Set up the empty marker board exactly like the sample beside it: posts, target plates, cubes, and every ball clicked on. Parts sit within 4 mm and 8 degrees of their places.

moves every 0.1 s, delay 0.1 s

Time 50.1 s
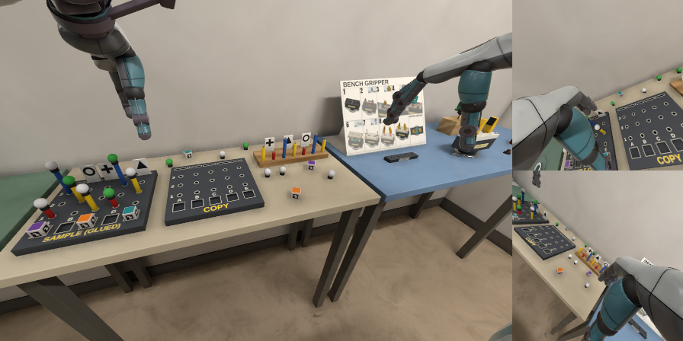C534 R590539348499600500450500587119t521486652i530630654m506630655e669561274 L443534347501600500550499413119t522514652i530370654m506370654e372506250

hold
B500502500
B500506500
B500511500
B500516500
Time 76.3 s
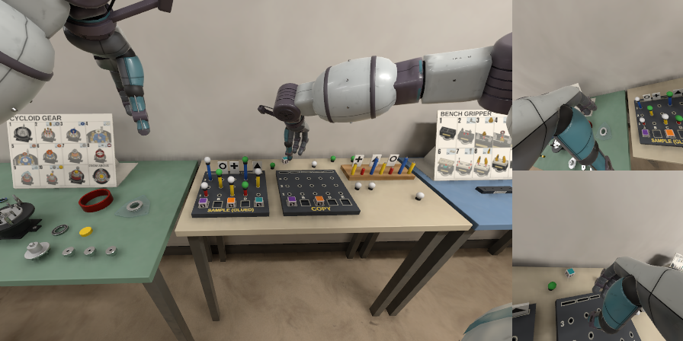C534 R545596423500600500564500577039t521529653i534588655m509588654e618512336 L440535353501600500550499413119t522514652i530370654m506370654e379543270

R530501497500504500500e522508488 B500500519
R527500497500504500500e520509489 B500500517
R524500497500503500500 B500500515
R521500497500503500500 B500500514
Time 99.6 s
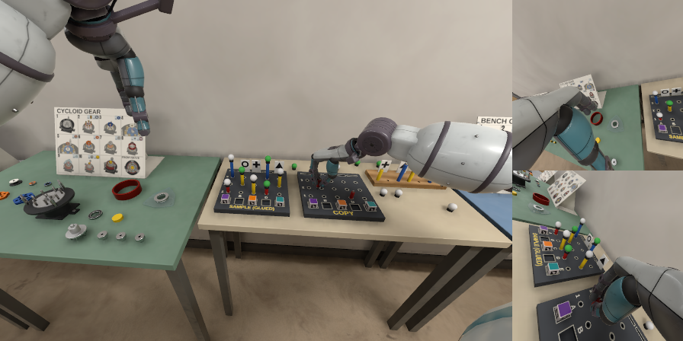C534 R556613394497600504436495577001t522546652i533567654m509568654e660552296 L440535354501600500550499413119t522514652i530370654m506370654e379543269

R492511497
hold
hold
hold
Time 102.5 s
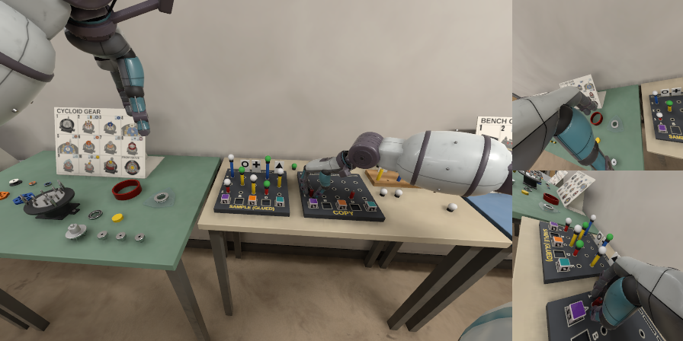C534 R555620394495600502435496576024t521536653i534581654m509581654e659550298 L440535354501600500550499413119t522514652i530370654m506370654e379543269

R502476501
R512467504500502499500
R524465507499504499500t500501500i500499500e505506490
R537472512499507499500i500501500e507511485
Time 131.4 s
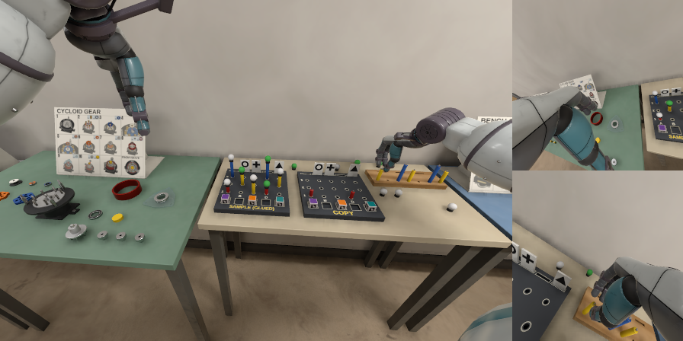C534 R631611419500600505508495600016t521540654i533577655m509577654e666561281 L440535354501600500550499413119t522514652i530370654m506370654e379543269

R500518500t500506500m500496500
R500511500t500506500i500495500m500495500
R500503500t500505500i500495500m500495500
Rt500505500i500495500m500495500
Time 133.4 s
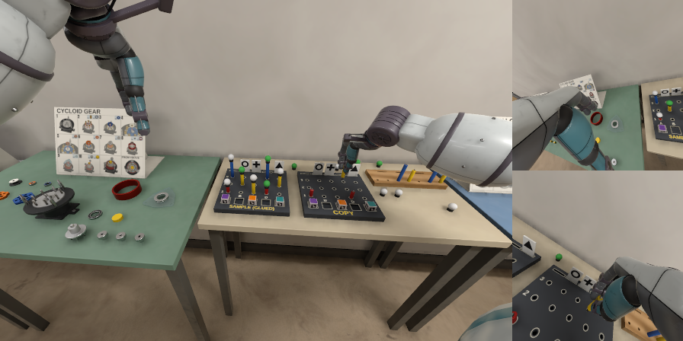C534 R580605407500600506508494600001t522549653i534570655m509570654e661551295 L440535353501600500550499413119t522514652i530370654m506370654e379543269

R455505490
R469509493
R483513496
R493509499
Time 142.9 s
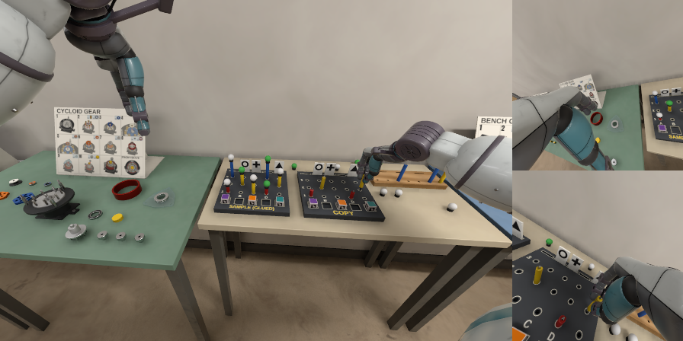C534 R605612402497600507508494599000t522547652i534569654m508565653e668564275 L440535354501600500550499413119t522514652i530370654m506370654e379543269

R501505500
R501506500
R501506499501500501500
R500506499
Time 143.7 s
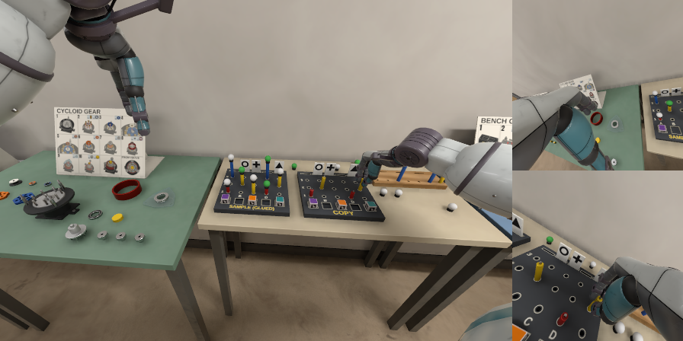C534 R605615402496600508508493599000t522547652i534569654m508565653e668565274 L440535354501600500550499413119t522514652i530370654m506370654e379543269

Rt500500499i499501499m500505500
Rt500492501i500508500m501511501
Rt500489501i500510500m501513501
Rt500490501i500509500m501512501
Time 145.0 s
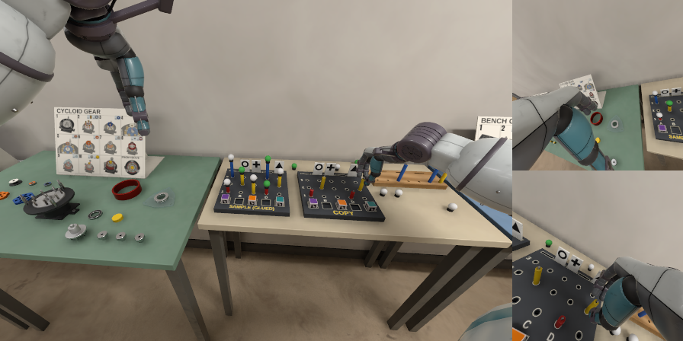C534 R608607402496600508508492599023t522536653i534580654m509579654e668566273 L440535354501600500550499413119t522514652i530370654m506370654e379543269

R543480506499500499500t500501500i500500501m500499500
R550488507t500499500i500501500m500501500
R553493507t500503500i500499500m500499500
R554495507t500500501i500498500m500500501
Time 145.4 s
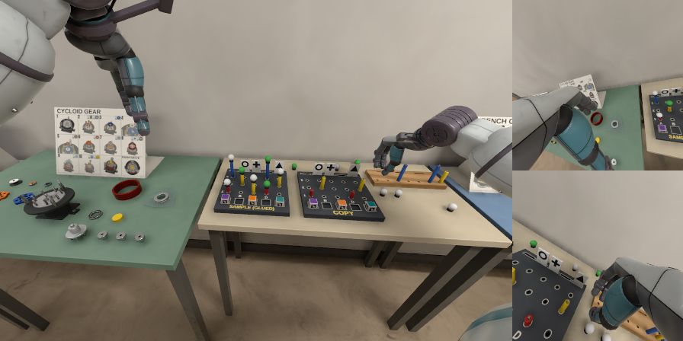C534 R629600405496600507508493599021t522538653i534580654m509579654e669568269 L440535354501600500550499413119t522514652i530370654m506370654e379543269

R554496507499500499500t499500500i500499500e501500496
R553495508t500504499i499497499m500497499e501498498
R553495508500500498500t500501500i500499500m500499500e501497499
R553496507t500499500
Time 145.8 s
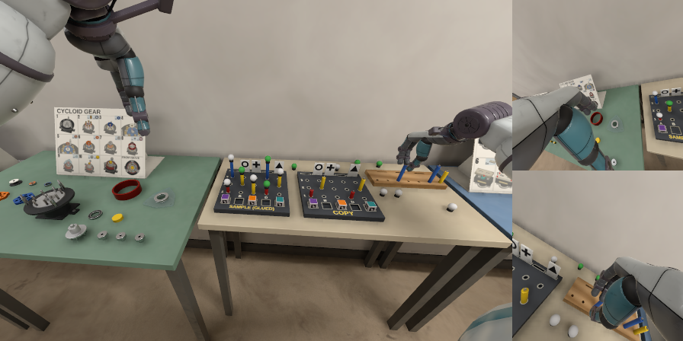C534 R649598408497600506507494600017t521540653i533578654m509577654e669568268 L440535354501600500550499413119t522514652i530370654m506370654e379543269

R553496507
R553497507500501499500
R554499507
R553502508500500498500e498493511
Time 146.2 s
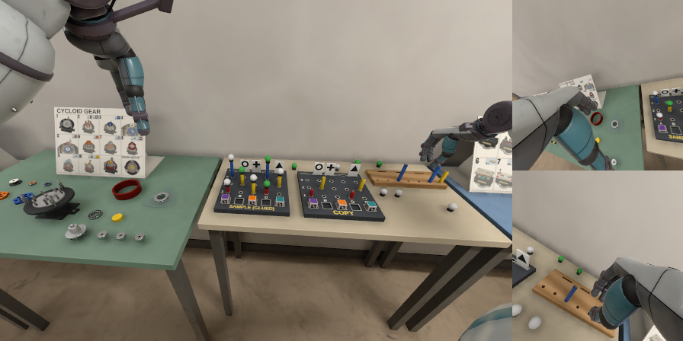C534 R673597411498600506508495600019t521538653i534578655m509577655e668567271 L440535353501600500550500413119t522514652i530370654m506370654e379543269

R549508507e499490512
R543515506
R528521504
R511520503500501499500
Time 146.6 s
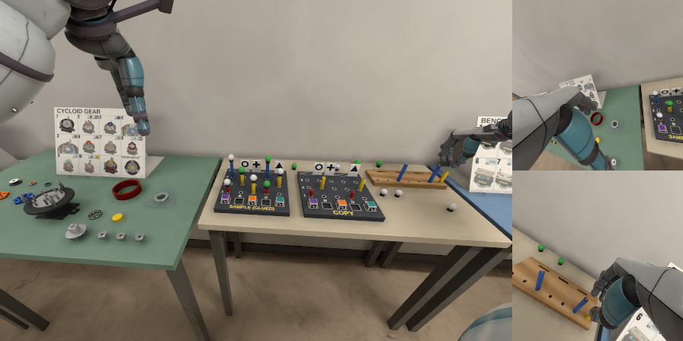C534 R694603413499600505507495600019t521538653i534578655m509577655e667564276 L440535353501600500550499413119t522514652i530370654m506370654e379543269

R502513500
hold
hold
R500500500
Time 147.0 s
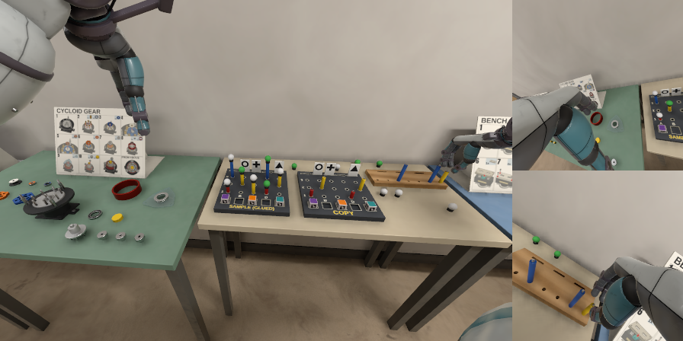C534 R694606413500600505508495600019t521538653i534578655m509577655e667565276 L440535353501600500550499413119t522514652i530370654m506370654e379543269

R500503500
R500510500
R500517500i500498500m500498500
R500520500t500504500i500495500m500495500
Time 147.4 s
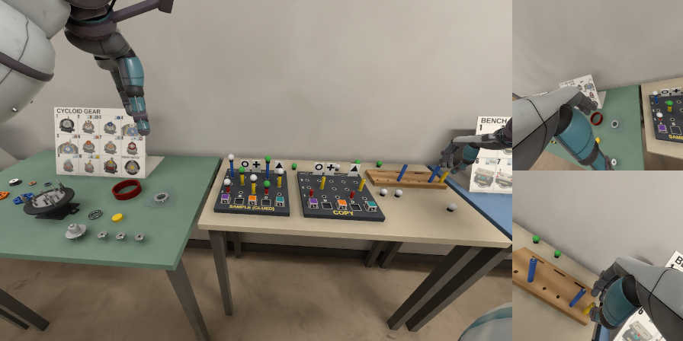C534 R694610413500600505508495600019t521538653i534578655m509577655e667566275 L440535353501600500550499413119t522514652i530370654m506370654e379543269

R500518500i500495500m500494500
R500511500i500495500m500494500
Rt500503501i500495500m500494500
Rt500503501i500495500m500494500
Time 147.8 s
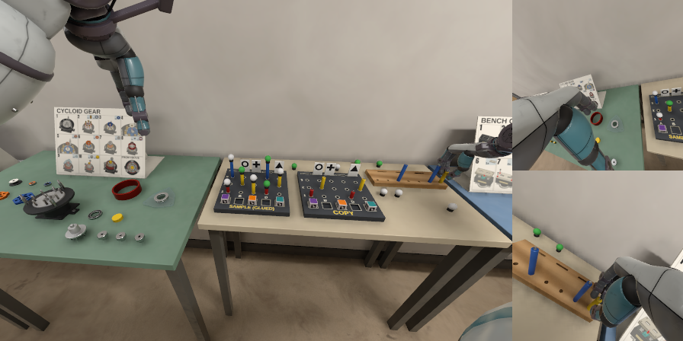C534 R694615413500600505508495600008t521542653i534571655m509569655e667567275 L440535353501600500550499413119t522514652i530370654m506370654e379543269

Rt500504500i500494500m500495500
Rt500502499i500499499m500499499
R500499500t500506498i499498499m500498499
R500491500t501510497i499497498m499497498
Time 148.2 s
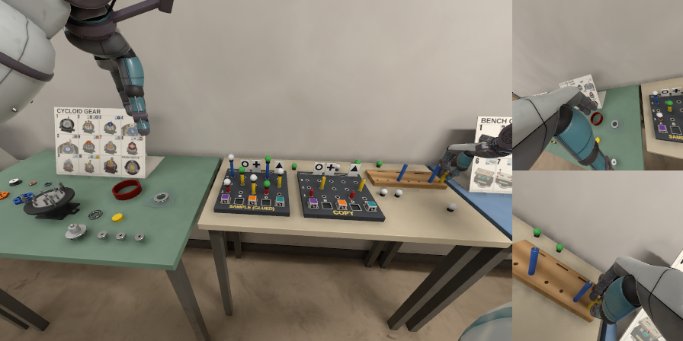C534 R694615413500600505508495600004t521543654i534568655m509566655e667567275 L440535353501600500550499413119t522514652i530370654m506370654e379543269

R500481500t501511497i498495498m499496498
R498469500
R495461499i498493497m500497498e502489502
R487456498i499492498
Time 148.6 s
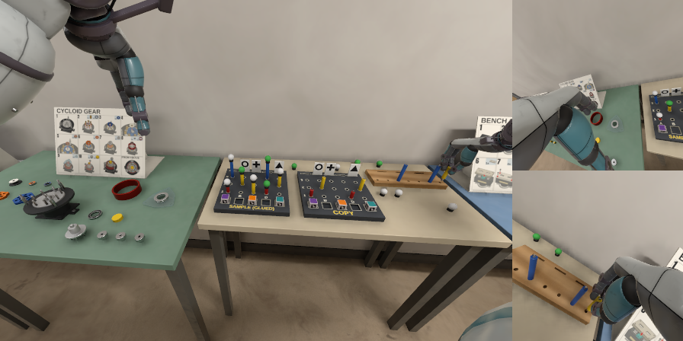C534 R693603413500600505508495600000t521546653i533569655m509564654e667565275 L440535353501600500550499413119t522514652i530370654m506370654e379543269

R478456496m500497499
R468464493
R458475491
R452488490e503501491
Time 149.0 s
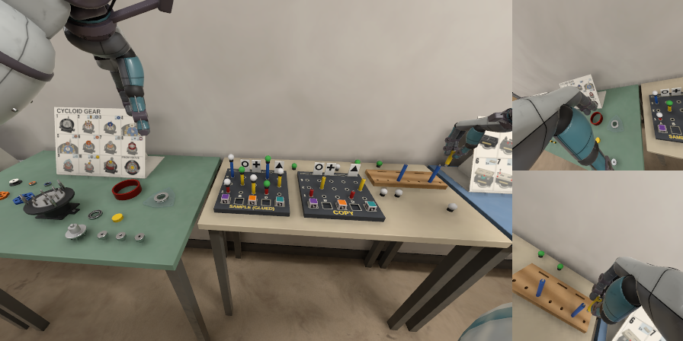C534 R680587411500600506508494600000t521546653i534568655m509564654e668565273 L440535353501600500550499413119t522514652i530370654m506370654e379543269

R449497490
R448504490
R448507490
R448508490
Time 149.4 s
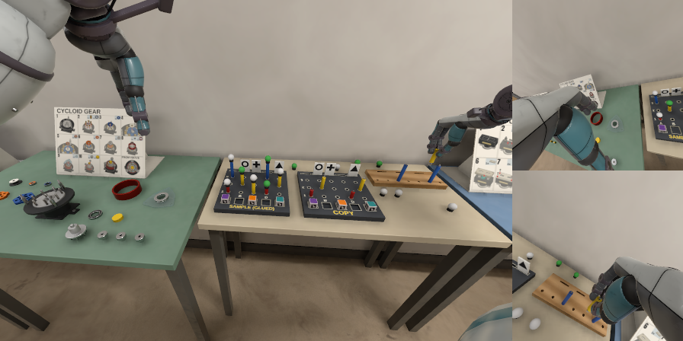C534 R661587407500600506508494600000t521546653i534568655m509564654e669566269 L440535354501600500550499413119t522514652i530370654m506370654e379543269

R449509490e501500496
R449508490e501498498
R448508490t502509497i498493497m500499499e500499501
R448508490e499498505
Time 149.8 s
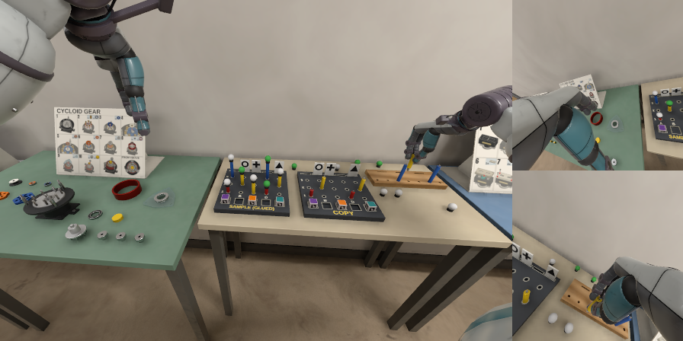C534 R635591402500600505508495600000t521546653i534568655m509564653e669567268 L440535354501600500550499413119t522514652i530370654m506370654e379543269

R449508490e499497506
R449508490e499495508
R449508490e498492512
R449508490
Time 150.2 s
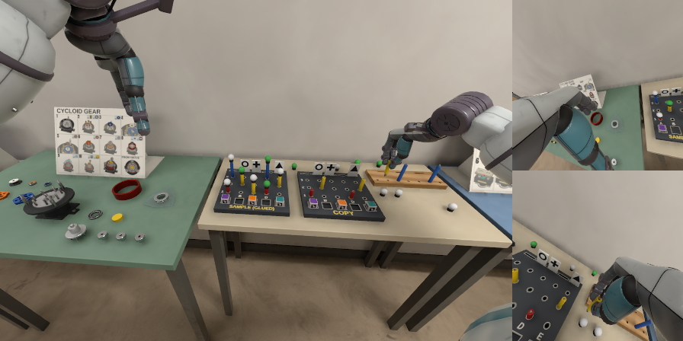C534 R616594398500600505508495600000t521546653i534569655m509564653e669564271 L440535353501600500550499413119t522514652i530370654m506370654e379543269

R449509490
R449510491
R451513490
R455518491e495486520
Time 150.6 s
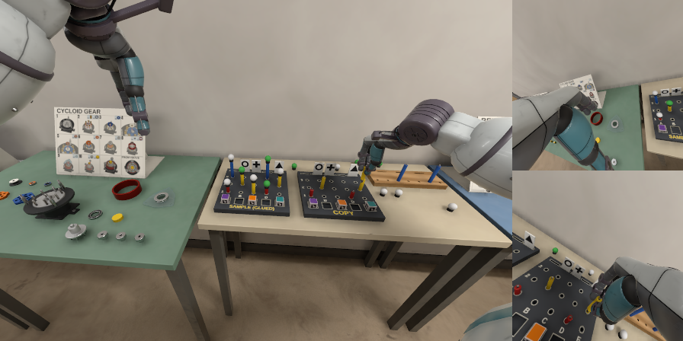C534 R591599394500600505508495600000t521546653i534569655m509564653e667560280 L440535353501600500550499413119t522514652i530370654m506370654e379543269

R461522492e494485520
R475524495e496491513
R489521498e498496506
R497513499
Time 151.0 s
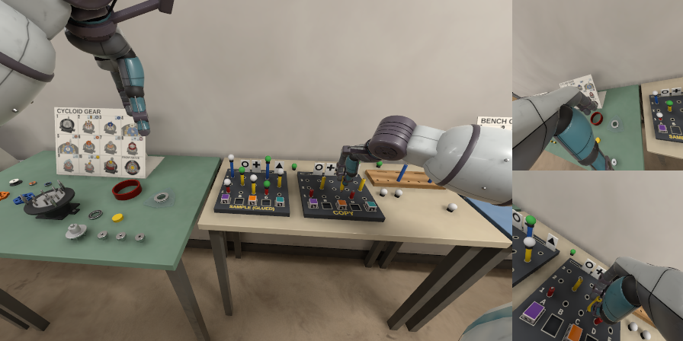C534 R580608392500600505508495600000t521546653i534569655m509564653e665556286 L440535354501600500550499413119t522514652i530370654m506370654e379543269

Ri498492497m500499501
hold
hold
hold
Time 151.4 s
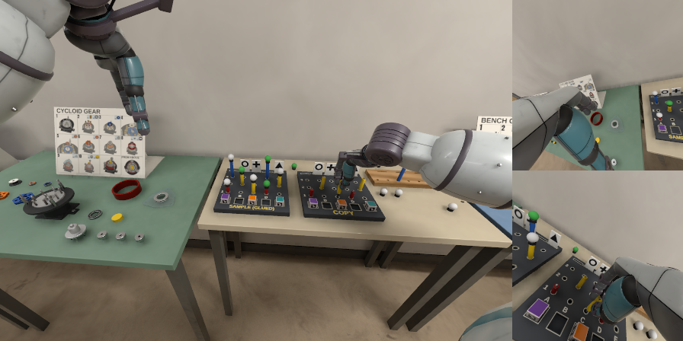C534 R579609391500600505508495600000t521546653i534569655m509564654e665555286 L440535353501600500550499413119t522514652i530370654m506370654e379543269

R501502501500500501500
R502504502500500502500
R502505501
R501506500
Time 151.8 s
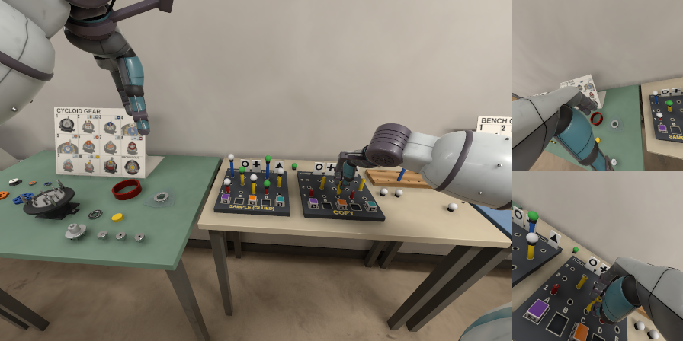C534 R580611392498600505508495600000t521546653i534569655m509564655e665556285 L440535353501600500550499413119t522514652i530370654m506370654e379543269

R500506500
R500506500500500501500
R500506500
R501506500
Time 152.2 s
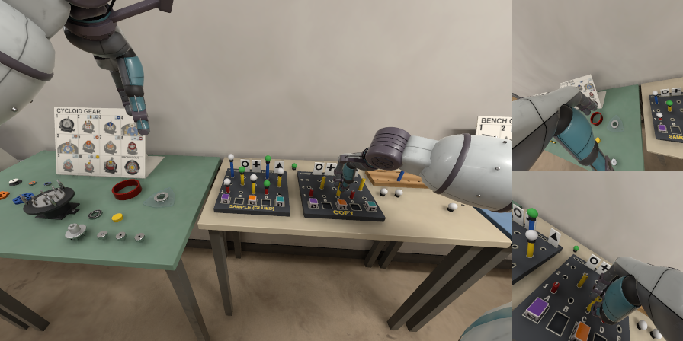C534 R580613392497600505508495600000t521546653i534569655m509564655e666556285 L440535353501600500550499413119t522514652i530370654m506370654e379543269

R500505500500500501500
hold
hold
Rt502508498m500499499
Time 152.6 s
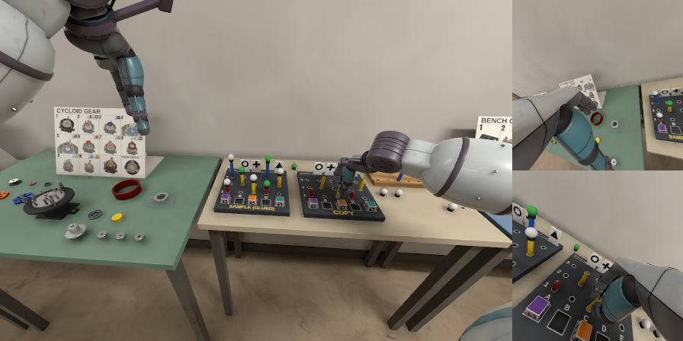C534 R580615392496600505508495600000t521546653i534569655m509564655e666557284 L440535353501600500550499413119t522514652i530370654m506370654e379543269

R500501500t501504499i499496498
Rt500500499i500501500m500500501
Rt500499500m500501501
Rm500502500
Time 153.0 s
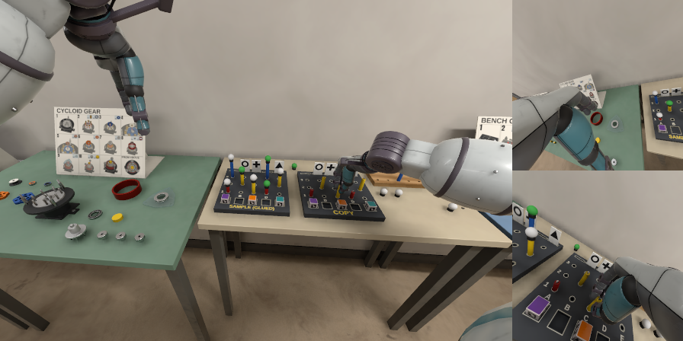C534 R580615392496600505508495600002t521545653i534570655m509564655e666557284 L440535353501600500550499413119t522514652i530370654m506370654e379543269

Rt500499500i500501500
Rt500499500m500503500
Rt500495500i500505499m500507500
Rt501491500i500509499m500516500
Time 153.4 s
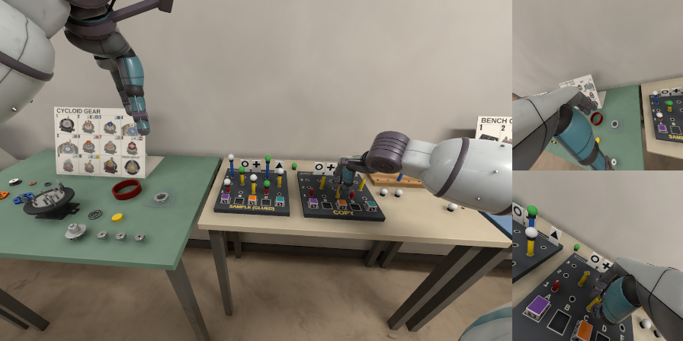C534 R580615392496600505508495600007t521543653i534572655m509568654e666557284 L440535353501600500550499413119t522514652i530370654m506370654e379543269

R500499500t501491500i499509500
R500496500t500495500i499505500m500508500
R500487500t500499500m500501500
R503478500t500499500i500502500m500501500
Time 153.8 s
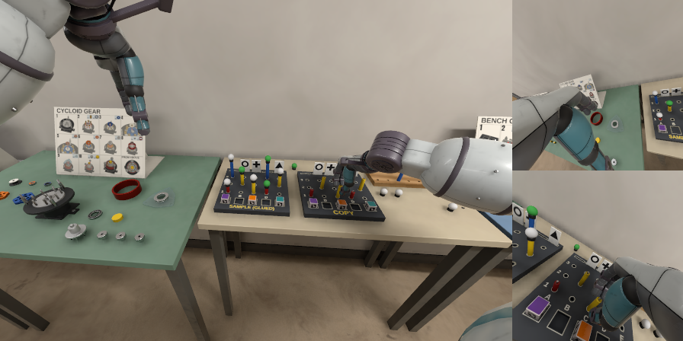C534 R580614392496600505508496600025t521535653i534580654m509581654e666557284 L440535353501600500550499413119t522514652i530370654m506370654e379543269

R516475498m500502500
R531479496e507512476
R544488495499500499500e509516468
R550497494e508518465
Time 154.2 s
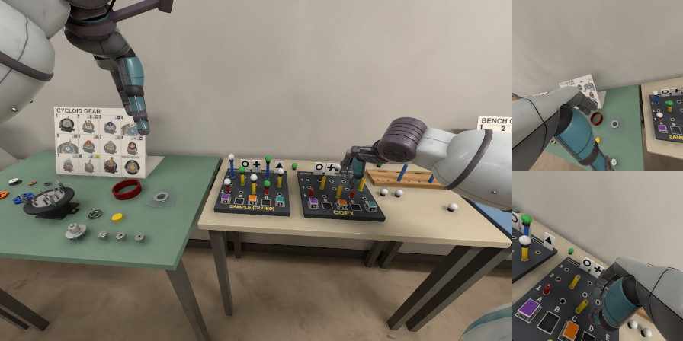C534 R592604390497600505508496600028t521534653i534582654m509583654e668562275 L440535354501600500550499413119t522514652i530370654m506370654e379543269

R552502494e507517464
R552503494499500499500e505515467
R552504494e504513469
R552505494e503511470
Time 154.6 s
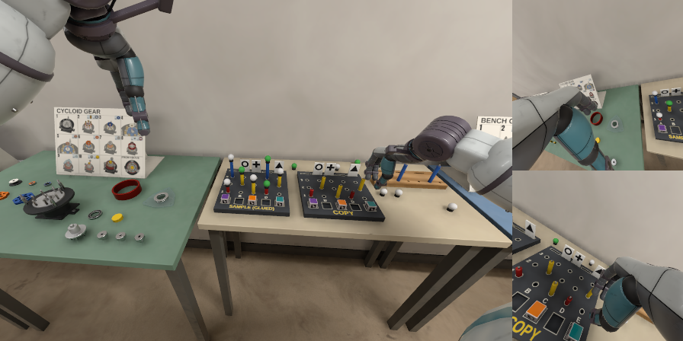C534 R611605388497600503508497600028t521534653i534582654m509583654e670569260 L440535353501600500550499413119t522514652i530370654m506370654e379543269

R552505494499500499500
R551505494
R551505494
R552505494499501499500e501504481
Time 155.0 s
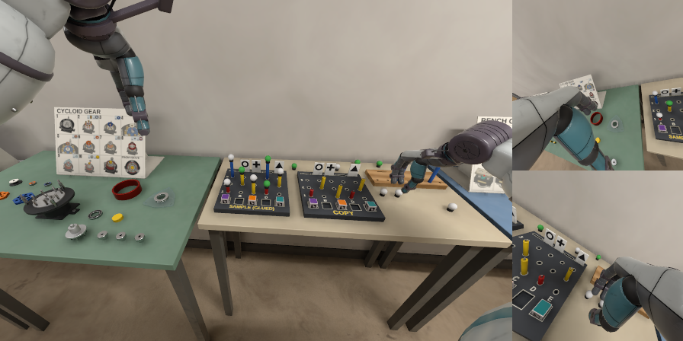C534 R634607385498600502507498600028t521534653i534582654m509583654e671573249 L440535353501600500550499413119t522514652i530370654m506370654e379543269

R552505494e501501484
R551505494499500499500e500503486
R552506493e500502487
R551507494
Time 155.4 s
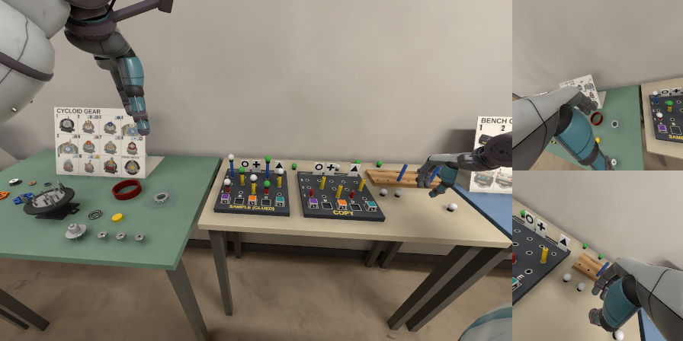C534 R659610382499600501508499600028t521534653i534582654m509583654e671574243 L440535354501600500550499413119t522514652i530370654m506370654e379543269

R549509494499500499500
R544511495
R529515497
R514517499
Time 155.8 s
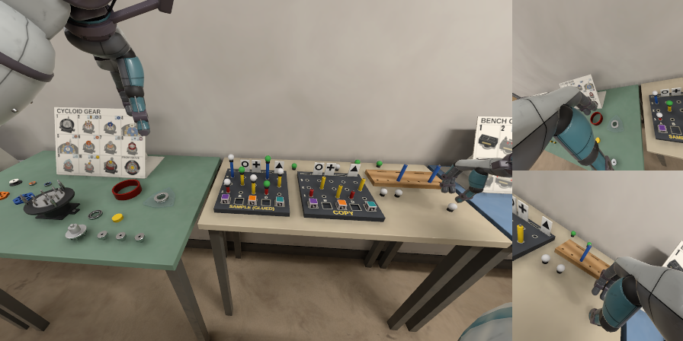C534 R677614379499600500507500600028t521534653i534582654m509583654e671576241 L440535354501600500550499413119t522514652i530370654m506370654e379543269

R504511500
hold
hold
hold
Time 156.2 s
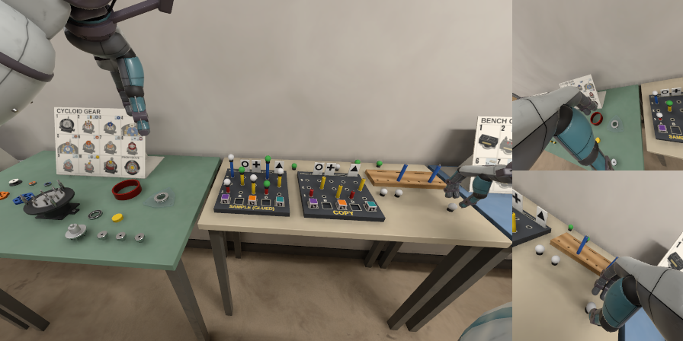C534 R679618379499600500507500600028t521534653i534582654m509583654e671576241 L440535353501600500550499413119t522514652i530370654m506370654e379543269

R501508500
R501516500i500499500m500499500
R501518500t500504500i500496500m500496500
R500515500
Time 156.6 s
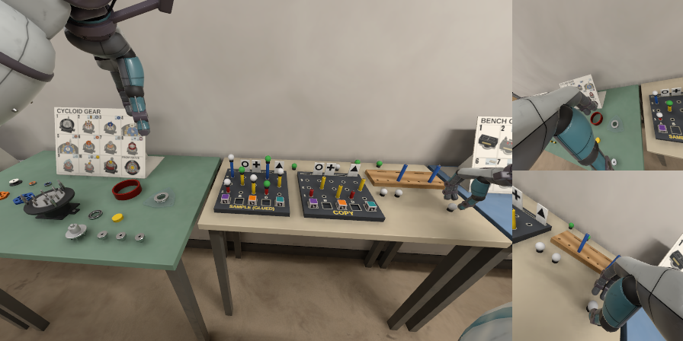C534 R679623379499600500508500600026t521535653i534581654m509581654e670578240 L440535353501600500550499413119t522514652i530370654m506370654e379543269

R500509499i500496500m500496500
Rt500503500i500496500m500496500
Ri500496500m500496500
Rt500498500i500498500m500501500
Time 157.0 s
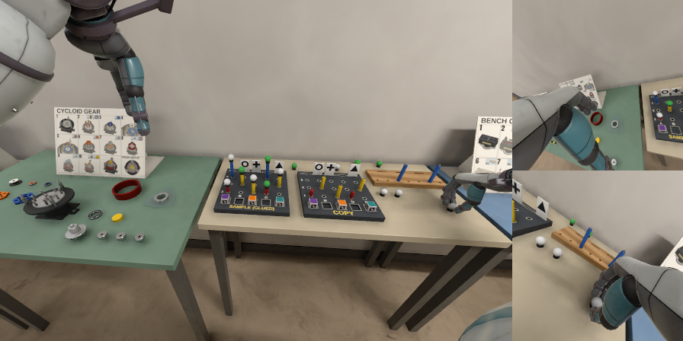C534 R679625379500600500508500600019t521538653i534577655m509577654e670579240 L440535354501600500550499413119t522514652i530370654m506370654e379543269

Rt500503499m500499499
R499499501t501508498i499498499m500497499
R495491501t501510498i499497499m500496499
R488482501t501506499m500497499e503491502
